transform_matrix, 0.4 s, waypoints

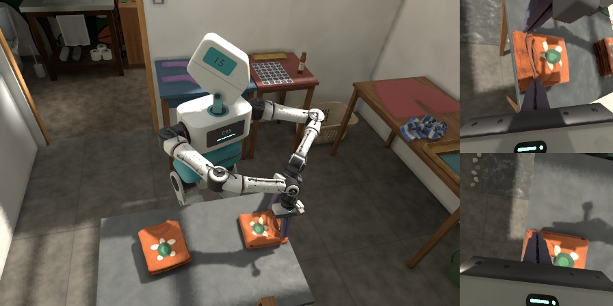R 579 50 856, 22 -12 -97, -33 -94 4, 3. L 433 98 853, 16 -56 -81, -29 -82 50, 3. Base. Camera 1058 -629 2069, -59 43 -68, 54 84 6
right matrix: 0.919 -0.327 0.222 0.579 -0.308 -0.944 -0.115 0.050 0.247 0.037 -0.968 0.856; gripper: 0.003
left matrix: 0.944 -0.286 0.164 0.433 -0.150 -0.816 -0.558 0.098 0.293 0.502 -0.813 0.853; gripper: 0.003
base: 0.000 0.000 0.000

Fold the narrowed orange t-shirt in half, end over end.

right matrix: 0.914 -0.328 0.238 0.581 -0.308 -0.944 -0.117 0.055 0.263 0.034 -0.964 0.846; gripper: 0.000
left matrix: 0.947 -0.281 0.156 0.435 -0.143 -0.802 -0.580 0.104 0.288 0.527 -0.800 0.843; gripper: 0.000
